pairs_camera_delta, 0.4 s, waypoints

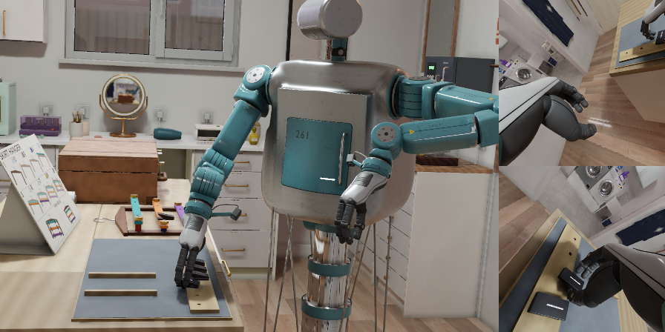R -144 248 1546, -24 96 17, -12 14 -98, 35, tips 15 22 124, 24 72 125, 6 72 125. L 217 147 1454, -5 99 15, 59 -9 81, 34, tips 15 -22 124, 23 -72 125, 7 -72 125. Base. Camera 530, 5 -99 -15

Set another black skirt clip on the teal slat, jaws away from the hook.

R: position x=+0 y=+4 z=+1 grip=-7 thumb thumb_x=+0 thumb_y=+5 thumb_z=+0 index index_x=+0 index_y=-4 index_z=+0 middle middle_x=+0 middle_y=-4 middle_z=+0 | L: position x=-1 y=+0 z=+0 rotation rx=+0.0 ry=+0.5 rz=+0.0 grip=-1 thumb thumb_x=+0 thumb_y=+1 thumb_z=+0 index index_x=+1 index_y=+1 index_z=+0 middle middle_x=+0 middle_y=+0 middle_z=+0 | base forward=+0 left=+0 turn_left=+0.0
